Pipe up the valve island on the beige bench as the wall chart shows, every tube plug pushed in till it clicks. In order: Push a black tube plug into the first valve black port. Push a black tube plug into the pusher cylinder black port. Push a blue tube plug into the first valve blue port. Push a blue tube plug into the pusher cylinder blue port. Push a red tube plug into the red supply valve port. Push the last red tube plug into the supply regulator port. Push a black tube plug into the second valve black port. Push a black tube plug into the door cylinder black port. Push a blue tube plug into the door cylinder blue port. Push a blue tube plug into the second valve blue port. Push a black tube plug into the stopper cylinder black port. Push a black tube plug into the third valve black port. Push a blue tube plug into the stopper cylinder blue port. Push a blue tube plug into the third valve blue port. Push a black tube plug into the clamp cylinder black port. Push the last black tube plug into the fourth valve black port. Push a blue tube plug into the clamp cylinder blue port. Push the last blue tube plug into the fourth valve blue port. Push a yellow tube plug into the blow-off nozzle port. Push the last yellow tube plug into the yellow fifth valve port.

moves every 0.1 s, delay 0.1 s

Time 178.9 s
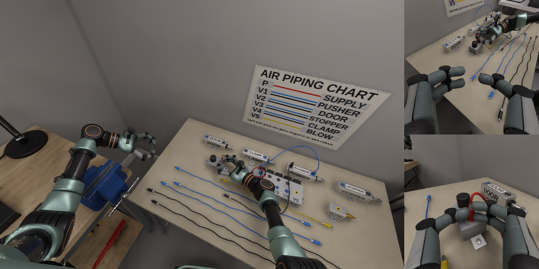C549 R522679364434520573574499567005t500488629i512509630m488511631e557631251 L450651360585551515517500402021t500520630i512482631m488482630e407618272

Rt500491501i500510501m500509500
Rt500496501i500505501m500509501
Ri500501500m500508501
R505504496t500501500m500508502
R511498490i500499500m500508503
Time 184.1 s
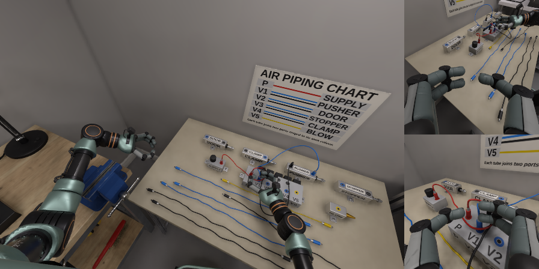C549 R560672342478521595597499522021t500480630i512519631m488518630e565632212 L450651360585551515517500402021t500520630i512482631m488482630e407618273

R501508498m500501502
hold
hold
R501503496499481501500
R502498493499465501500m500502503
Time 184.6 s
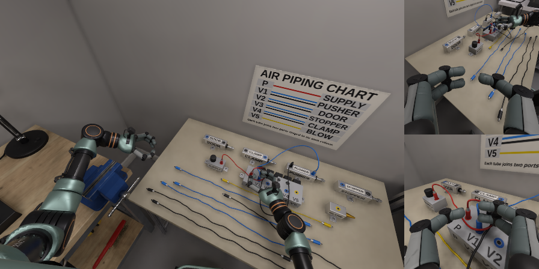C549 R560672342475520595597499526021t500480630i512519631m488518630e571632214 L450651361585551515517500402021t500520630i512482631m488482630e408618273

R506495495499474501500
R506494498499492501500
R505495500500508501500
R505498501501516500500m500499499
R504502501500506500500m500499498
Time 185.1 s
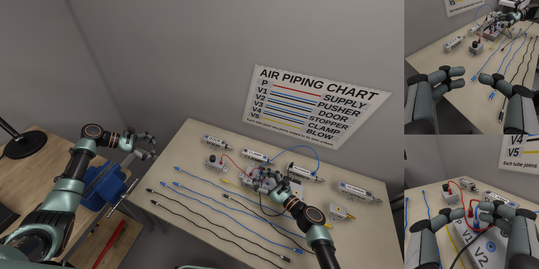C549 R561670340456521587589500545022t500480630i512519631m488520632e577631214 L449651360585551515517500401021t500520630i512482631m488482630e406618272

R502504501500492500500
R503508501500488500500
R503509500500491500500
R501508498
R499507498
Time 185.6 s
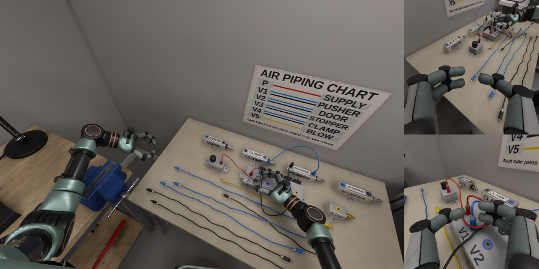C549 R562674341448521583584500554021t500480630i512519631m488518630e580631220 L449651360585551515517500401021t500520630i512482631m488482630e406618272

R499507498
R500505499
R500503500
hold
hold
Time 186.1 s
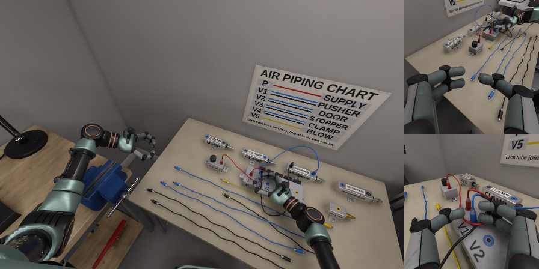C549 R562677341448521583584500554021t500480630i512519631m488519630e580631221 L450651360585551515517500402021t500520630i512482631m488482630e407618272

hold
R500501499t500504500i500496500m500496500
Rt500505500i500495500m500495500
R500501500i500495500m500495500
Rt500504500i500495500m500495500
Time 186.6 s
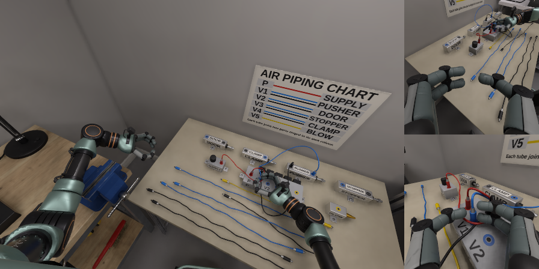C549 R562677341448521583584499554013t500485630i512515631m488515631e580631222 L450651360585551515517500401021t500520630i512482631m488482630e407618272

Ri500495500m500495500
Rt500503500i500495500m500495500
Rt500503500i500495500m500500499
Rt500504500i500495500
Rt500499500i500494500
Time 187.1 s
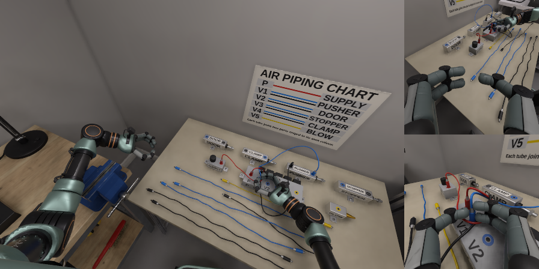C549 R562677341448521583584499554006t500488630i512510631m488514631e580631222 L450651360585551515517500402021t500520630i512482631m488482630e407618272

Rt500502498i500497498m500496498
Rt500509494i500492495m500490496
Rt500516489i500488491m500486493
Rt500516488i500487491m500485492
Rt500516489
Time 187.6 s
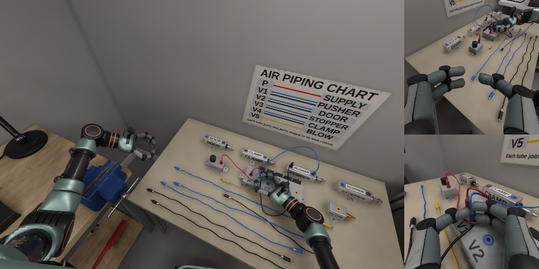C549 R562677341448521583584500554003t500490629i512507630m488513630e580631222 L450651360585551515517500402021t500520630i512482631m488482630e407618272

R499501500i500487492
R499502501
R499504501m500484492
R499506501
R500508500
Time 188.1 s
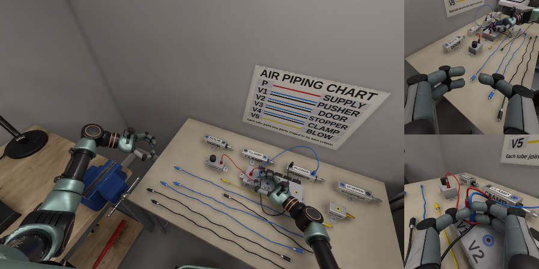C549 R562678342448521583584499554003t500490629i512508630m488512630e580631224 L450651361585551515517500402021t500520630i512482631m488482630e407618273

R500509500
hold
hold
hold
R500505498
R501503498
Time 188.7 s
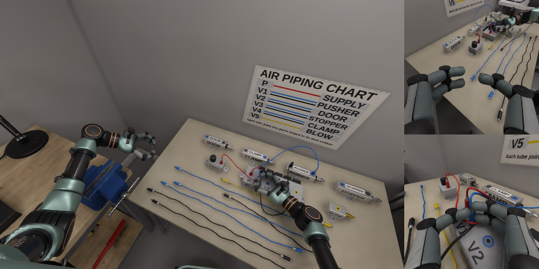C549 R562678342448521583584499554003t500490629i512508630m488512630e580631224 L450651361585551515517500402021t500520630i512482631m488482630e407618273

R501502497
R501503497
R501505497
R501507497
R501508497
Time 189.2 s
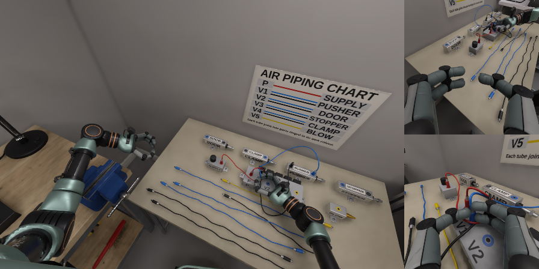C549 R563678342447520583584499554003t500490629i512508630m488512631e580631223 L450651360585551515517500401021t500520630i512482631m488482630e407618273

R501509497
R501510497
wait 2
Rt500514490i500488492m500486492
Rt500505496i500497497m500494496
Rt500494501i500507500m500503499
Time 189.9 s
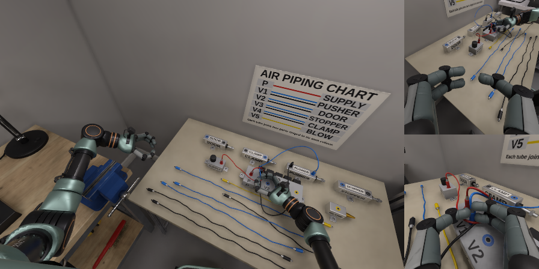C549 R563678342447520583584499554003t500490629i512508630m488512631e580631224 L450651361585551515517500402021t500520630i512482631m488482630e407618273

Rt500490502i500510500m500507500
Rt500490502i500510500m500507500
Rt500493500i500509501m500508501
Rt500498499i500507501m500508502
Ri500505501
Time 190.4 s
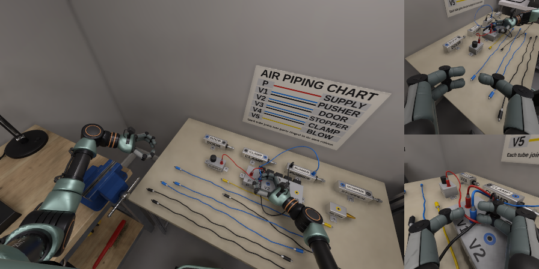C549 R563679342447521583584499554021t500479630i512519630m488516629e580631224 L450651361585551515517500401021t500520630i512482631m488482630e408618273

R506501495t500501500m500507503 L502497496500500502500
R510494488 L502493491499501504500
R514480482i500500501 L501488484499502507500
R515463478i500497500 L501482476499503511500
R513451480498498499500m500498500 L501480471498503512500
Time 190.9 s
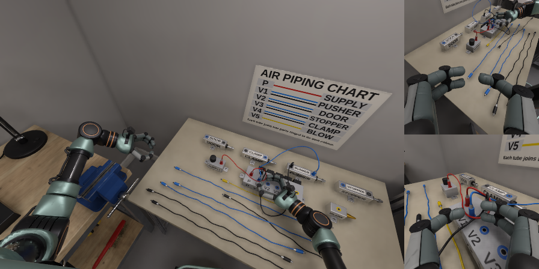C549 R567670334448522582584500554025t500480630i512522631m488523632e587628213 L450646353579560512515500401021t500520630i512482631m488482630e403618267

R509446487495497497500m500496499 L500480471498503512500
R507455494491495494500i500498500m500496499 L500481474498504512500
R508473496487494491500 L500483477498504511500
R509490496486494491500 L500487481499503509500
R508498496488495493500 L501490484499502507500
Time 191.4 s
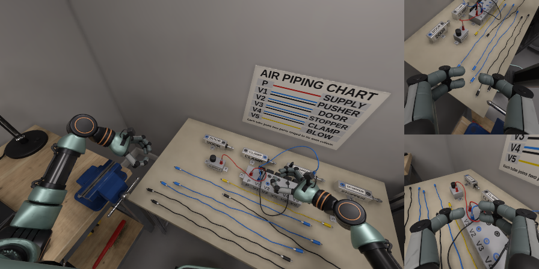C549 R572653330445544571579500561021t500480630i512519631m488519631e608615210 L449637340565576506509500400021t500520630i512482631m488482630e397617262

R505500496492497495500 L500492489500501504500
hold
L499499498
L500500499
hold
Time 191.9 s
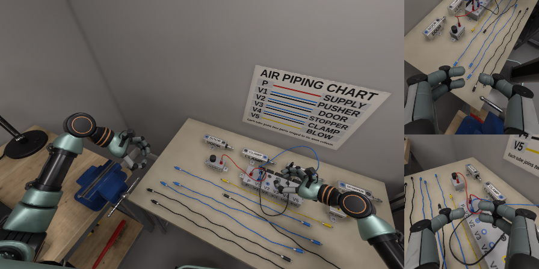C549 R573653329445551566577501563021t500480630i512518631m488519631e610614212 L449636338562578506508500400021t500520630i512482631m488482630e396616262

R500500499 B504502495
B515508481
B529514463
B538518453
B539518453
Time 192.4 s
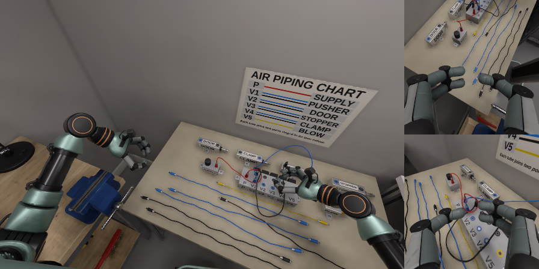C548 R573653330445550566577501563021t500480630i512518631m488519631e610614214 L449635339562578506508501400021t500520630i512482631m488482630e396616264

B530514463
B515507481
hold
hold
hold
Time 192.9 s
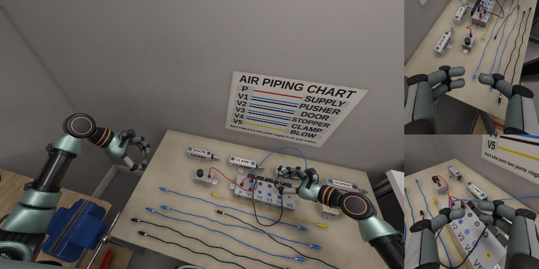C549 R573653328445551566577501563021t500480630i512518631m488519631e611613211 L449635337562578506508501400021t500520630i512482631m488482630e395616261

hold
L498503506499500500500
hold
L500499499
hold
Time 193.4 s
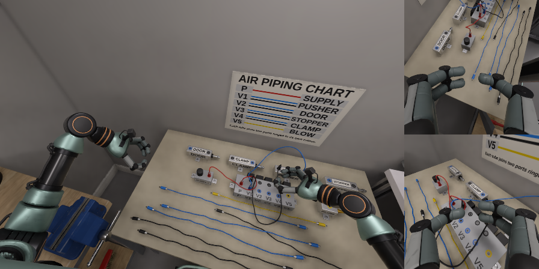C549 R573653329445551566577501563021t500480630i512518631m488519631e610614211 L449636338562578505508500400021t500520630i512482631m488482630e396616261

hold
R498493489496497496500 L500504490500501505500
R496488480491494492500 L500511482499502511500
R495486466486489487500 L503517469499504514500
R494487454483485483500 L506520459500506515500
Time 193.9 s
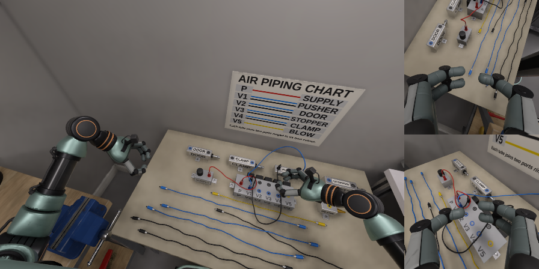C549 R572650320446565554571501570021t500480630i512518631m488519631e619605211 L450641330551586502505500400021t500520630i512482631m488482630e399619257

R495494446484483481500 L510519455500507510500
R496503443486482481500 L512518454500507504500
R497512443487482482500 L511521456500507501500
R498518444489482482500 L509525460500506503500
R499523447491485482500 L503530468500504509500
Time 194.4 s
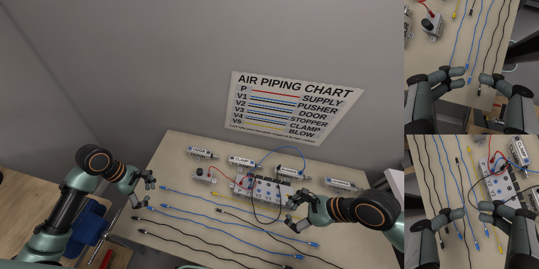C549 R571655287466593516542500591021t500480630i512518631m488519631e629591209 L455655305539592497491501400021t500520630i512482631m488482630e406626237

R501527450492488482500 L496535475501503516500
R502530457493491483500 L493535483502501519500
R502532462494493484500 L491535488502500519500
R501534467495495486500 L490535490501500517500
R501539472495496487500 L491537493501500515500
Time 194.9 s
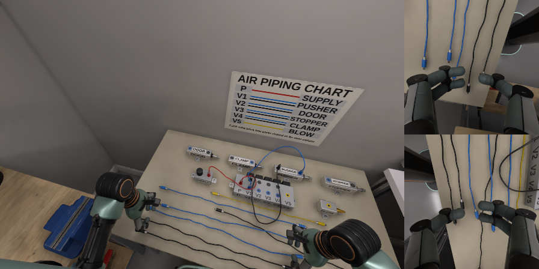C549 R572671268490599504530499595021t500480630i512518631m488519631e598612189 L451673298511599499490500401021t500520630i512482631m488482630e434632221

R500540479496497490500 L493536496501500511500
R499535487498498494500 L496530498501500507500
R499525494499499497500 L498521500
R500513498 L500510500
hold
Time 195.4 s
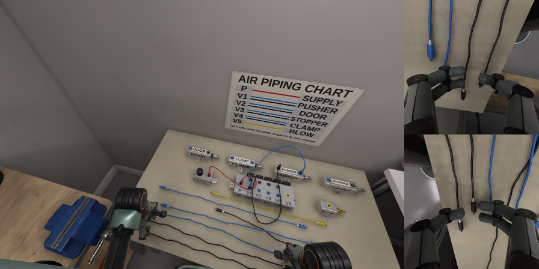C549 R573686261500600500527500596021t500480630i512518631m488519631e577618183 L449686296500600500490500401021t500520630i512482631m488482630e443631217

hold
R499499499
hold
L499500500
R499499500 L499500501
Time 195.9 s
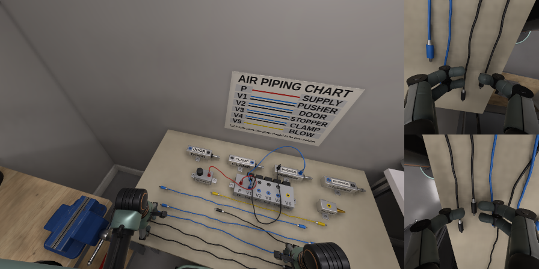C549 R573687261500600500527500596021t500480630i512518631m488519631e576618183 L449686296500600500490500401021t500520630i512482631m488482630e443631217

hold
hold
R501506501
R502512502
R501514501
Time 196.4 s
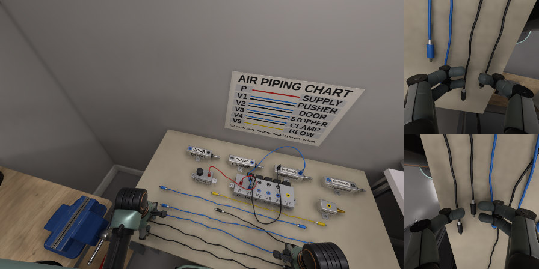C549 R573689262500600500527500596021t500480630i512518631m488519631e576619184 L449686297500600500490500401021t500520630i512482631m488482630e443631218

R500513500
R499511500
R499508500
R500504500
R500503499
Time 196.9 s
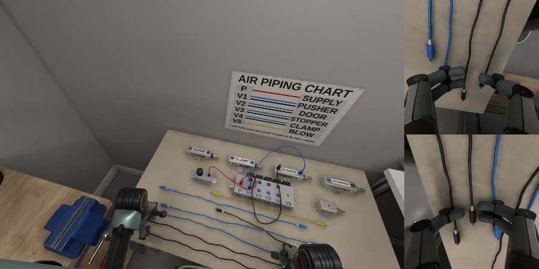C549 R573694262500600500527500596021t500480629i512518630m488519630e574620185 L449686297500600500490500401021t500520630i512482631m488482630e443631218

hold
hold
Ri500501501
hold
Rm500500501
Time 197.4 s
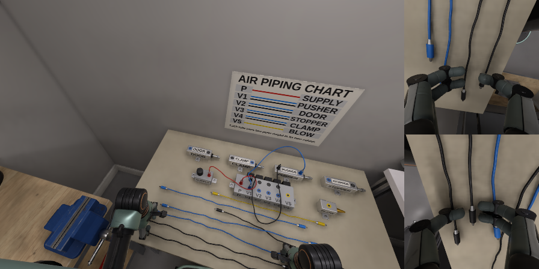C549 R573694262500600500527500596021t500480629i512518630m488519630e574620184 L449686297500600500490500401021t500520630i512482631m488482630e443631218

Rt500504501i500496501m500495501
Ri500495500
Rt500504500m500495500
Rt500504500i500495500m500495500
Ri500495500m500495500
hold
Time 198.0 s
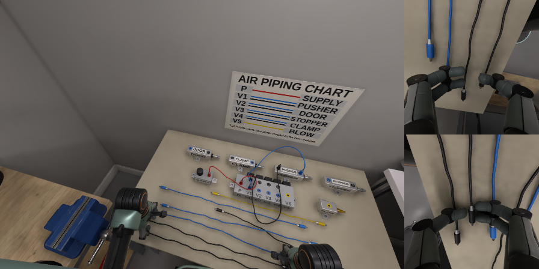C549 R573694262500600500527500596011t500485629i512512630m488513630e574620184 L449686297500600500490500401021t500520630i512482631m488482630e443631218

Rt500498501i500496501m500499501
Ri500496501m500501501
Rt500505497i500496498m500496498
Rt500513493i500492495m500490495
Rt500518489i500488492m500486492
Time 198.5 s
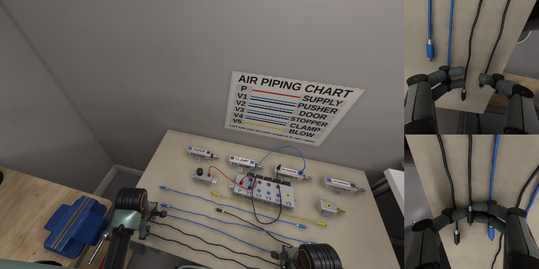C549 R573694262500600501527499596007t500485628i512508630m488510630e574620184 L449686297500600500490500401021t500520630i512482631m488482630e443631217

Rt500516490
R500499499t500515491i500488493
R500494499
R503491498t500515491i500487493m500486493
R507491497
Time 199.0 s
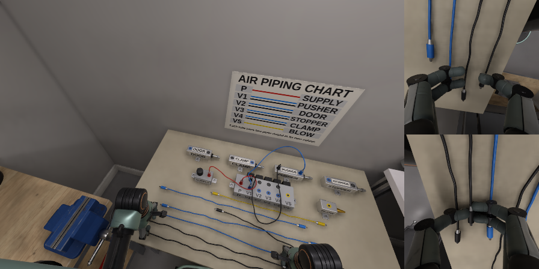C549 R573692262500600500527500596004t500488628i512508630m488510630e575619184 L449686297500600500490500401021t500520630i512482631m488482630e443631217

R512493496
R518496495
R521499494
R521500494
R520499494
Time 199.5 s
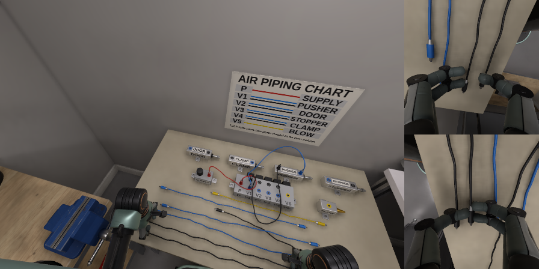C549 R583690259500600500527500596003t500488628i512508630m488509630e594611184 L449686297500600500490500401021t500520630i512482631m488482630e442631217

R518499494
R515499495
R511499496
R507499498
hold
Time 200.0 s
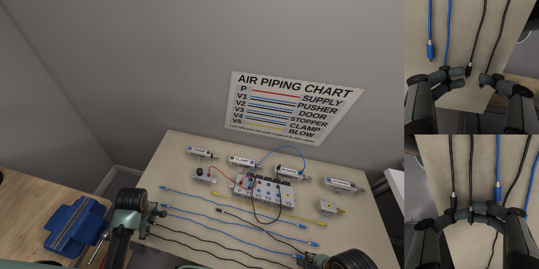C549 R590690257500600500527500596003t500488628i512508630m488509630e608602186 L449686297500600500490500401021t500520630i512482631m488482630e442631217

hold
hold
R499500499 L504504501500510500500
L507508502500518500500
L506509502500513500500
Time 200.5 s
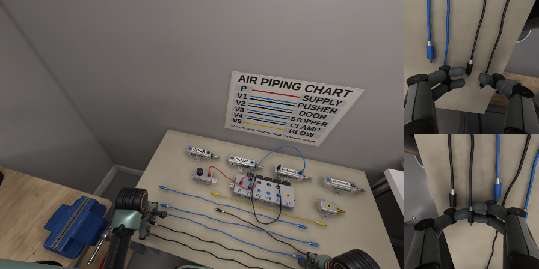C549 R591690257500600500527500596003t500488628i512508630m488509630e608602185 L450688297500600500480500402021t500520630i512482631m488482630e445631218

L502508501
L499509500500501500500
L499509500
L499509499
L499508500
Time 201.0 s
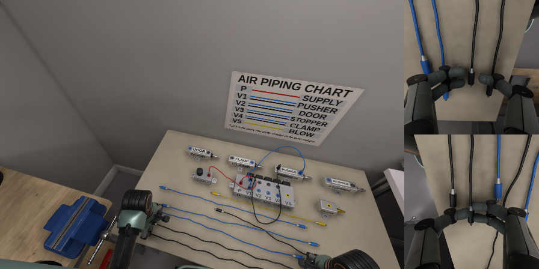C549 R591690257500600500527500596003t500488628i512508630m488509630e608602185 L451693297500600500472500404021t500520630i512482631m488482630e446631218

L499505499
hold
hold
Lt500497501i500504501m500503501
Lt500496500m500504500
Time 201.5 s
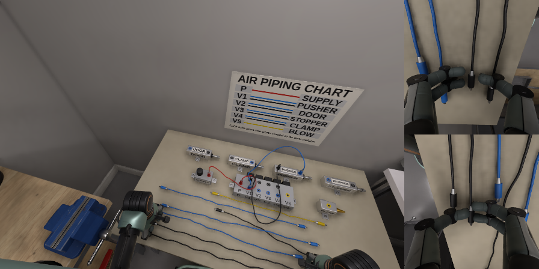C549 R591691257500600500527500596003t500488628i512508630m488509630e607602186 L451694298500600500472500404020t500519629i512482630m488482630e445631219

Li500505500m500504500
L499503499t500496500i500505500m500505500
Li500505500
Lt500497501i500504501m500504501
Lt500497501i500504501m500504501
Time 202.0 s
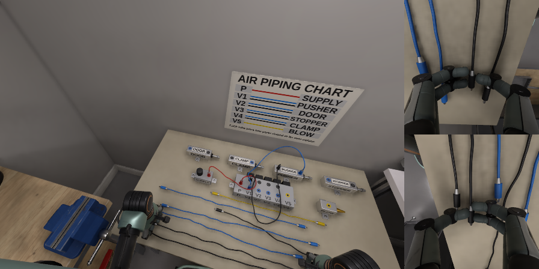C549 R591690257500600500527500596003t500488628i512508630m488509630e607602186 L451694298500600500472500404009t500515629i512489630m488488630e445631219

Lt500502501i500501501m500499501
Lt500495497i500505498m500505498
Lt500488492i500510494m500510494
R499497500 L499501499t500483489i500514492m500514492
R498489501 L501489498499500499500
